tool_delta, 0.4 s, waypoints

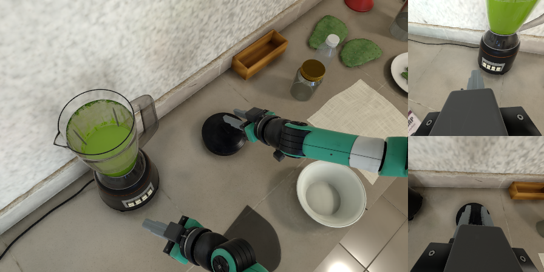R 105 767 439, -44 67 60, 81 0 59, 24. L -97 758 148, -70 62 36, 46 0 89, 0. Camera 919, 3 90 44, 100 -4 0

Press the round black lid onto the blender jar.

R490500509500500500500 L489500509500500500501
